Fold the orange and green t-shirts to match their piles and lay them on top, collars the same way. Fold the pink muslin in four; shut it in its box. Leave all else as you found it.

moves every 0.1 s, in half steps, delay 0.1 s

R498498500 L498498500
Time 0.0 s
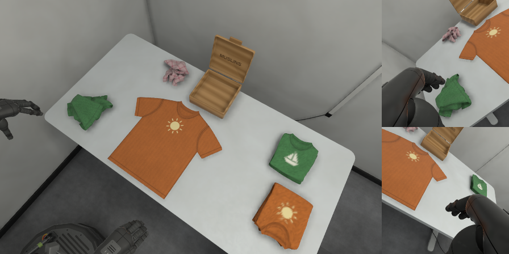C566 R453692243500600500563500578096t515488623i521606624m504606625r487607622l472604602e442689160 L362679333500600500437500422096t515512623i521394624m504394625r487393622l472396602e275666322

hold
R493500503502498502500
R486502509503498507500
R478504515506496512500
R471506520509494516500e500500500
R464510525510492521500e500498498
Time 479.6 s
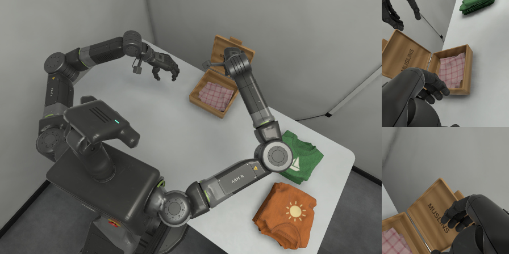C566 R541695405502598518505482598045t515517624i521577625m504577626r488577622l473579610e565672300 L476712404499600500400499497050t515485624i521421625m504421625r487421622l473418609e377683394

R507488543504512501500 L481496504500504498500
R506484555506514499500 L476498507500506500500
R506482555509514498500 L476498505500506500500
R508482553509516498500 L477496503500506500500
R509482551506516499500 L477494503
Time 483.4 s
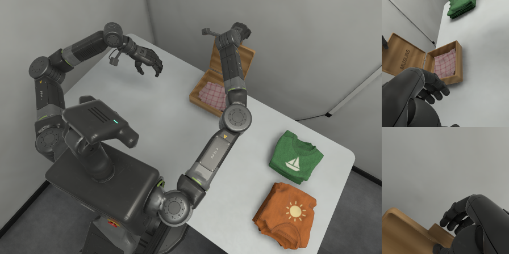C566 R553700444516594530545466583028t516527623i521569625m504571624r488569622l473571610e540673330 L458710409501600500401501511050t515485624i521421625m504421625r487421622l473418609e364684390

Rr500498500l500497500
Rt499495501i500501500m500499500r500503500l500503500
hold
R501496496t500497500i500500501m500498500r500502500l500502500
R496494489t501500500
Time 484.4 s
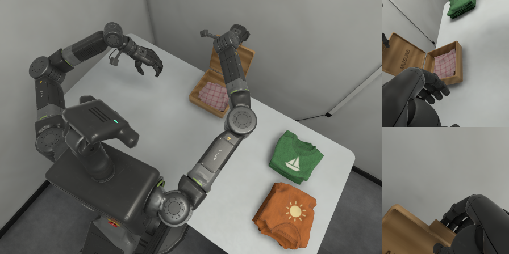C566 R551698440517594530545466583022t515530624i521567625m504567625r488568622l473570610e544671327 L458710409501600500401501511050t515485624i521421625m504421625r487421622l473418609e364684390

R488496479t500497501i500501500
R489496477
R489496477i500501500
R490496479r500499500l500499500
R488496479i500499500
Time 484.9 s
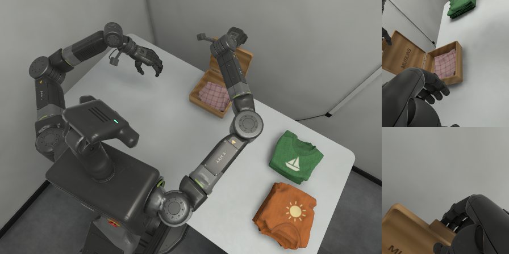C566 R548698435516594530545466583024t515528624i521567625m504567625r488567622l473570610e548671323 L458710409501600500401501511050t515485624i521421625m504421625r487421622l473418609e364684390

R488496479
R488498479502500500500
R488500479502500498500
R489502477
R490500479
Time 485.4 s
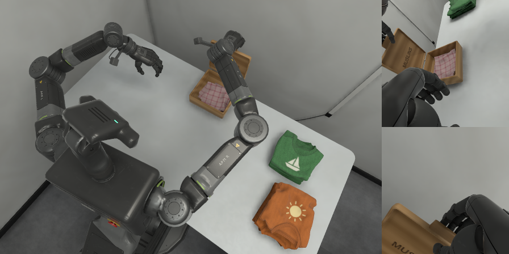C566 R545698431517593531545464582024t515527625i521567625m504567625r488567622l473569610e552671320 L458710409501600500401501511050t515485624i521421625m504421625r487421622l473418609e364684390

R488500479502500500500
R488500479502500498500e511498486
R488500479502500498500e509496490
R488500479502500498500
R489502477502500498500
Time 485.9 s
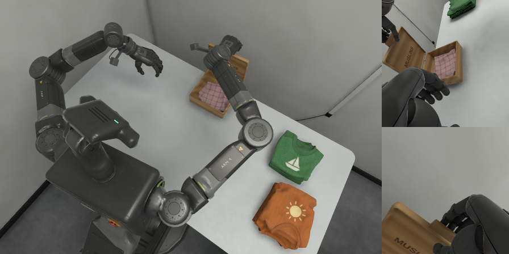C566 R542698426518593533544462581024t515527625i521567625m504567625r488567622l473569610e555671316 L458710409501600500401501511050t515485624i521421625m504421625r487421622l473418609e364684390

R489506477502500498500
R488506479504500499500
R489506477504500499500
R487504476505500497500
R488504479
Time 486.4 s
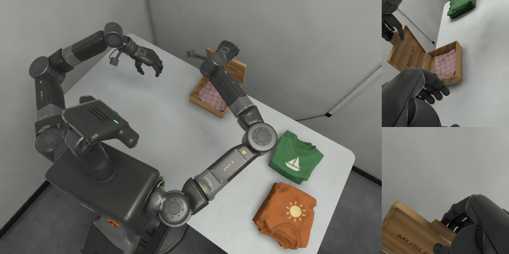C566 R539700421519591536544459580024t515527625i521567625m504567625r488567622l473569610e557673313 L458710409501600500401501511050t515485624i521421625m504421625r487421622l473418609e364684390

R488506479505500497500
R490508481
R490508481504500499500
R492506482504500499500e506502493
R490506481505500497500e506500491
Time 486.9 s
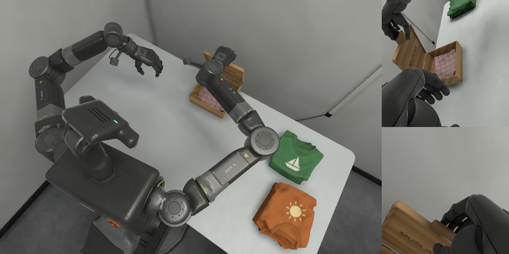C566 R536702416521589540543455578024t515527625i521567625m504567625r488567622l473569610e560675310 L458710409501600500401501511050t515485624i521421625m504421625r487421622l473418609e364684390

R489504483
R494504488
hold
R500498498
hold
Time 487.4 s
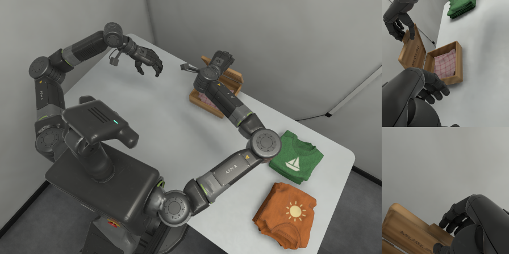C566 R535704414522588541542453578024t515527625i521567625m504567625r488567622l473569610e560675310 L458710409501600500401501511050t515485624i521421625m504421625r487421622l473418609e364684390

hold
hold
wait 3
R496502491502500498500
R491508484505498497500
R490512479507498497500
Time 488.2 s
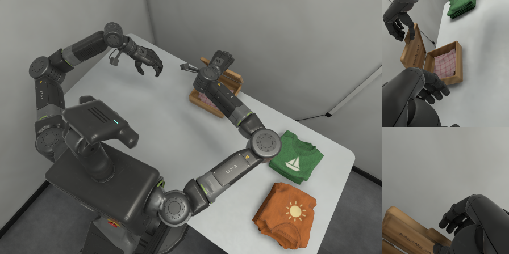C566 R534704413523588542542452577025t515527625i521567625m504567625r488567622l473569610e561676309 L458710409501600500401501511050t515485624i521421625m504421625r487421622l473418609e364684390

R490510479
R488512479504500499500
R488510481505500497500
R490512481505500497500
R490512481505500497500r500501500
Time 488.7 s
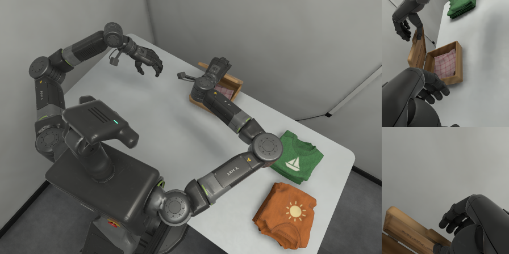C566 R532707408525585546540448575025t515527625i521567625m504567625r488567622l473569610e562679307 L458710409501600500401501511050t515485624i521421625m504421625r487421622l473418609e364684390

R490514481505500497500
R490514481507500497500
R490514481507500497500e503508497
R490516481505500497500l500501500
R491514484505500497500
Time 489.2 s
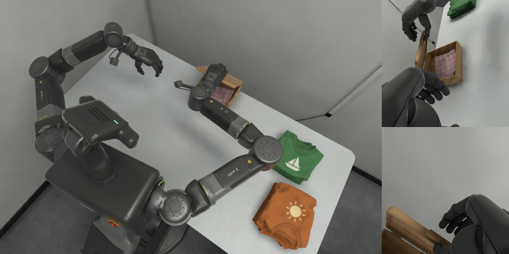C566 R529711404527582550539443572025t515527625i521567625m504567625r488567622l473569610e563682305 L458710409501600500401501511050t515485624i521421625m504421625r487421622l473418609e364685391

R491516484505500497500
R491516484507500497500
R493516484507502497500t500499500i500501500m500501500
R491518484505500497500
R491516486505500497500
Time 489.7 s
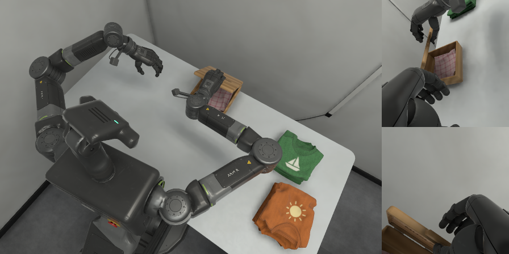C566 R527716401529579554538438569026t515526625i521567625m504567625r488568622l473570610e563686305 L458710409501600500401501511050t515485624i521421625m504421625r487421622l473418609e364684391

R493518486505500497500
R492518488507500495500r500501500
R493518486507500497500
R493518486505500497500e498510500
R493518486505500497500e498510502
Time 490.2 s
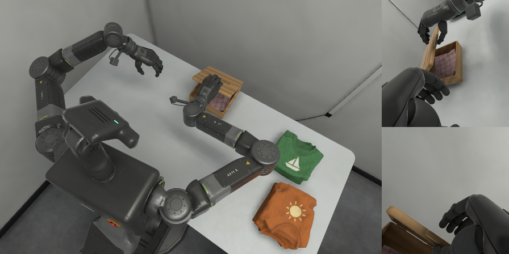C566 R525721398531575558536434566027t515526625i521567625m504568625r488568622l473570610e563690304 L458710409501600500401501511050t515485624i521421625m504421625r487421622l473418609e364684390

R492518488507500497500l500501500e498514502
R494522488507500497500
R494518490507500497500
R494522488505500497500
R494520488505500497500i500501500m500501500
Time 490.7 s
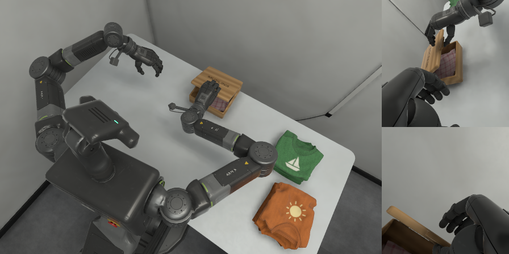C566 R523727395533571562534430562027t515526625i521567625m504568625r488568622l473570610e563695304 L458710409501600500401501511050t515485624i521421625m504421625r487421622l473418609e364684391

R496520489505500497500
R496520491507500497500
R496522491507500497500
R495522493505500497500t500499500r500501500
R495520493505500497500e495512505
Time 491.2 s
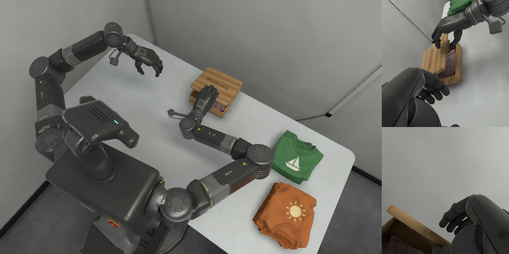C566 R522732393535567566532426559028t515526625i521568625m504569625r488568622l473570610e561700304 L458710409501600500401501511050t515485624i521421625m504421625r487421622l473418609e364684391

R495520493505500497500e495512505
R497520493507500495500e493514503
R497520493
R499512494504500499500
R499504496
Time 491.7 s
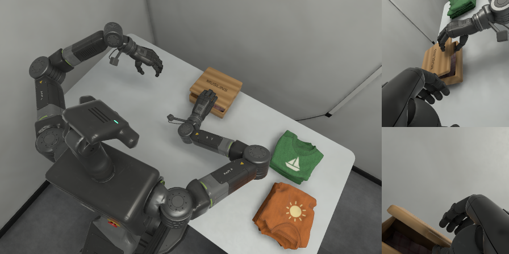C566 R521738392537563568530422555029t515524625i521568625m504569625r488569622l473570610e560703304 L458710409501600500401501511050t515485624i521421625m504421625r487421622l473418609e364684390

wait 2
Rt500501499
R500498498
R500502498
R499504496
R499504496
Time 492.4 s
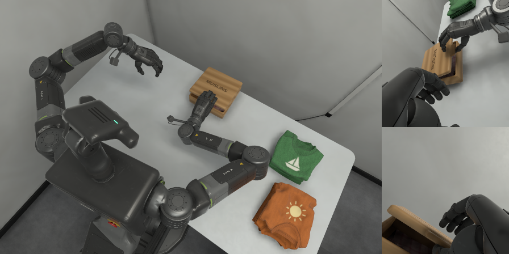C566 R521739392537562569530422555028t515525624i521568625m504569625r488569622l473570610e560704304 L458710409501600500401501511050t515485624i521421625m504421625r487421622l473418609e364684390

R499504496500500498500
R499506496
R497506495t500500501
R497504495
R499504496
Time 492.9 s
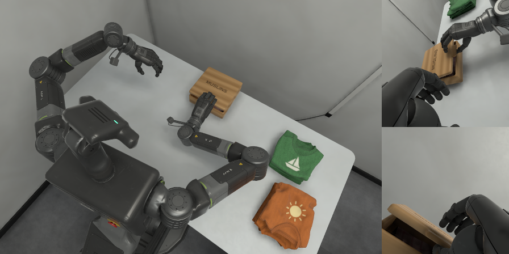C566 R521741391537562569529422555029t515525624i521568625m504569625r488569622l473570610e560705304 L458710409501600500401501511050t515485624i521421625m504421625r487421622l473418609e364684390

R499504496500502500500
R498504498t501501500
R498504498
R499504496
R499506496
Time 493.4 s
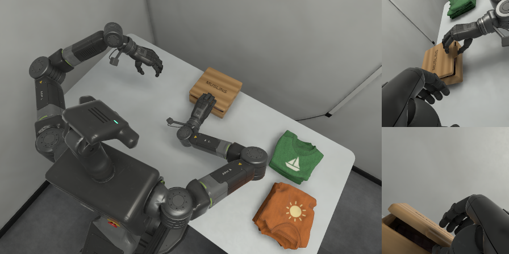C566 R521742391538562569530422555029t515525625i521568625m504569625r488569622l473570610e559707304 L458710409501600500401501511050t515485624i521421625m504421625r487421622l473418609e364684390

R498506498
R500504498t500501499
R500504498
R500506498
R498506498t499500500
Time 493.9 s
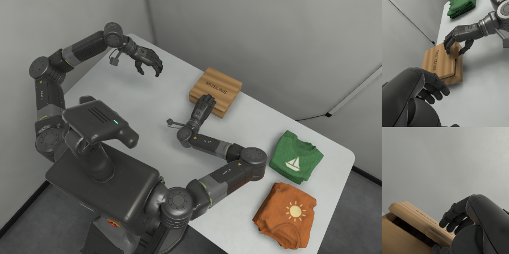C566 R521744390538562569530422555028t516526624i521568625m504569625r488569622l473570610e559708304 L458710409501600500401501511050t515485624i521421625m504421625r487421622l473418609e364684390

R500504498
R500504498e499498504
R500506498e499498504
R500506498
R500506498
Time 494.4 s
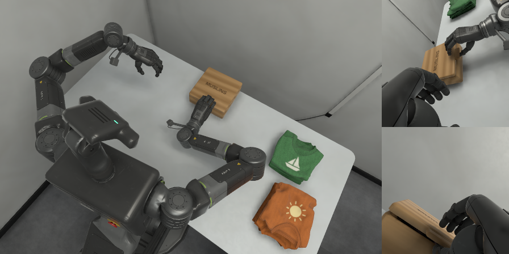C566 R521746390538562569530422554028t515525624i521568625m504569625r488569622l473570610e558708305 L458710409501600500401501511050t515485624i521421625m504421625r487421622l473418609e364684390

R498506498
R498506498
R501506496
R500506498
hold
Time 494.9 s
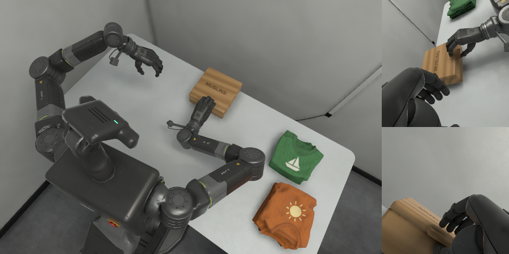C566 R521748390538562569530422555028t515525624i521568625m504569625r488569622l473570610e558709305 L458710409501600500401501511050t515485624i521421625m504421625r487421622l473418609e364684390

R500500498
hold
hold
hold
R491498484t500498500i500501500m500502500r500501500l500502500 Lt500501500i500498500m500499500r500498500l500499500
R482498469t500497500i500503500m500503500r500502500l500503500 Lt500503500i500497500m500498500r500497500l500498500
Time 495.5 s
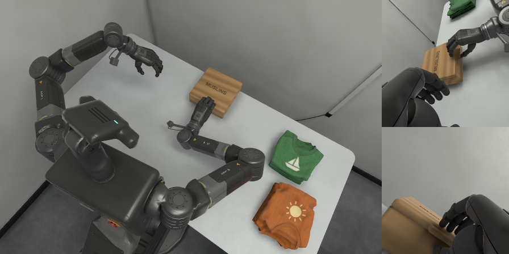C566 R520749389538562569530422555029t515525624i521569625m504569625r488570622l473571610e558710304 L458710409501600500401501511050t515486624i521421625m504421625r487420622l473417609e364684390

R478498462502500500500r500502500e498508498 Lm500498500
R479496465502498500500t500497500i500503500m500502500r500503500l500503500e500504498 Lm500498500r501498500
R482484471495496503500t500495500i500505500m500505500r500505500l500505500e507492495 Lt500503500i500497500m500496500r501497500l500497500
R489472477488494506500t500497500i500502500m500502500r500503500l500503500e512480491 Li500498500m500497500l500498500
R492464482486494507500t500493500i500507500m500507500r500507500l499507500e517470489 Lt500505500i500495500m500495500r500495500
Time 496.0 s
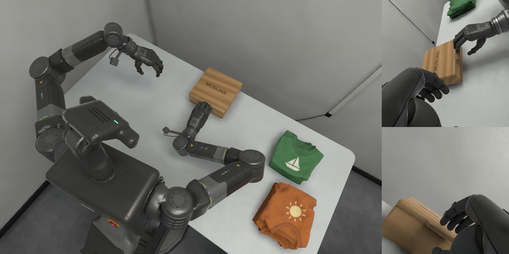C566 R515746381535565568530424558040t515519624i521574625m504574625r488575622l473577610e559709303 L458710409501600500401501511058t515490624i522417625m504416625r488416622l473413609e364684391

R490464481486494507500t500498500i500502500m500502500r500502500l499502500 Lt500502500i499498500m500498500r500498500l500499500
R491464484486494507500t500493500i500507500m500507500r500507500l500507500 Lt500505500i499495500m500495500r500495500l500497500
R491464484486494507500t500498500i500501500m500502500r500502500l500501500 Lt500502500i500498500m500498500r500498500l500497500
R494460490482492506500t501493500i500507500m500507500r500507500l501505500 Lt500505500i500495500m500495500r500495500l500496499
R495456497480490506500t501498500i500502500m500501500r500501500l500501499e516452493 Lt500502500i500498500m500499500r500498500
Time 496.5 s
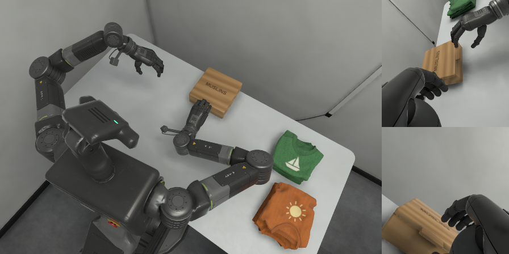C566 R513738378527576560531435569052t515513624i521580626m504581625r487581622l473583610e563701300 L458710409501600500401501511068t515494624i521411625m504411625r488411622l472410609e364684391

R498454500480490506500t500493500i500507500m500506500r500506500l500507499e516446493 Lt500506500i500495500m500495500r500495500l500495498
R496452499480492506500t500498500i500501500m500502500r500501500l500502500 Lt500502500i500499500m500498500r500498500l500498499
R496454499478492507500t500493500i500506500m500507500r500507500l500504500 Lt500506500i500495500m500495500r500495500l500495498
R496454499478490507500t500498500i500502500m500502500r500502500 Lt500502500i500498500m500498500r500498500l500497499
R496454499478490507500t500493500i500507500m500507500r500507500l500506498 Lt501505500i500495500m500495500r500495500l499494497
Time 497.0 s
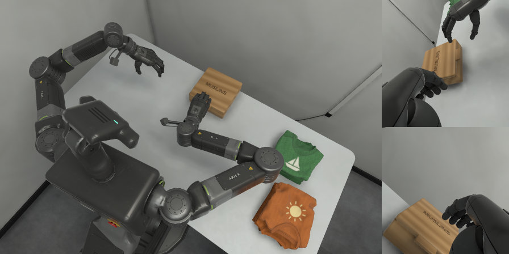C566 R511727377517587546527451583066t515506624i521587626m504588625r487588622l473589609e567689298 L458710409501600500401501511080t514501624i521406625m504406625r488405622l473405607e364684391

R496454499480490506500t500498500i500502500m500502500r500502500l500503499e506448493 Lt501502500i500498500m500498500r500498500l500497499
R498454502480490506500t500493500i500507500m500507500r500507500l500507497 Lt500505500i500495500m501495500r500495500l500495498
R498454500480492508500t500497500i500502500m500502500r500503500l500502499 Lt500502500i500498500m501498500r500498500l500497498
R496454499478492507500t500492500i500507500m500507500r500508500l500506497 Lt500505500i500495500m500495500r500495500l500496498
R496454499478490505500t500497500i500503500m500503500r500503500l500502499 Lt500502500i500498500m500497500r500498500l499497499
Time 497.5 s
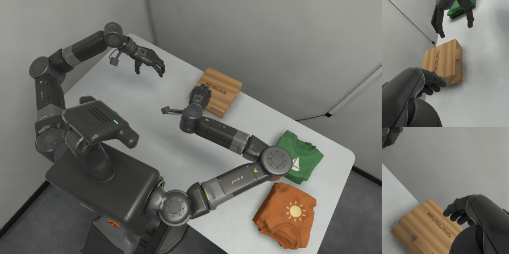C566 R510716377509595530523469592080t515499624i521594626m504594625r487595622l473595607e567676296 L458710409501600500401501511091t515506624i521400625m504401625r488400622l473402606e364684391

R496454501480490506500t500493500i500508500m500508500r500507500l500505498 Lt500504499i500496499m500495500r500495500l499494497
R496458499482492508500t500493499i500507499m500508500r500507500l500504498
R496472499487494505500l499505498 Ll500498499
Lm500499500
hold
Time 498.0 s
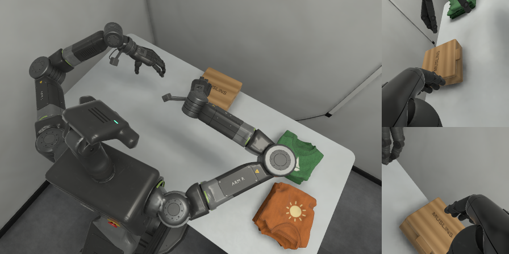C566 R509708377503599517517483597096t515490624i521600626m504604625r487604622l472602604e567670297 L458710409501600500401501511096t515510623i521396625m504396625r488395622l472397603e364684391

Rl500501499
hold
hold
hold
hold
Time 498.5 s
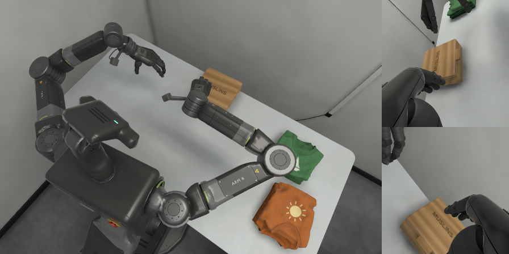C566 R509708377503598517517483597096t515490624i521600626m504604625r487604622l472603603e567670297 L458710409501600500401501511096t515510623i521396625m504396625r488395622l472397603e364684391

hold
hold
hold
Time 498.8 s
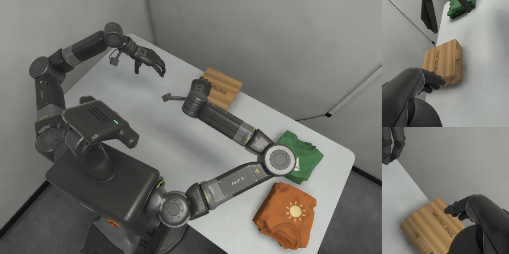C566 R509708377503598517517483597096t515490624i521600626m504604625r487604622l472603603e567670297 L458710409501600500401501511096t515510623i521396625m504396625r488395622l472397603e364684391

hold
hold
hold
hold
hold
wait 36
done
